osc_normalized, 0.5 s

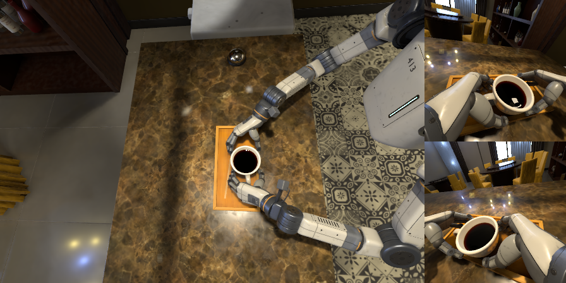R 474 85 942, -3 76 -65, 100 4 0, 76, tips 15 1 124, 21 93 125, 4 92 125, -12 94 121, -27 95 107. L 469 160 945, 2 -75 -66, -100 -4 1, 76, tips 15 -1 124, 21 -93 125, 4 -92 125, -12 -92 122, -28 -94 107. Camera 503 318 1739, 11 -33 -94, -99 -3 -10

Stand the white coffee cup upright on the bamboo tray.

[0.001, -0.070, 0.030, 0.000, 0.000, 0.000, -0.63, -0.001, -0.006, 0.000, 0.000, 0.008, 0.000, 0.000, 0.009, 0.000, 0.000, 0.000, 0.000, -0.006, 0.002, -0.002, -0.001, 0.068, 0.031, 0.000, 0.000, 0.000, -0.63, -0.001, 0.008, 0.000, 0.007, -0.003, -0.004, 0.000, -0.015, 0.001, 0.000, -0.013, 0.002, 0.000, 0.000, 0.000]
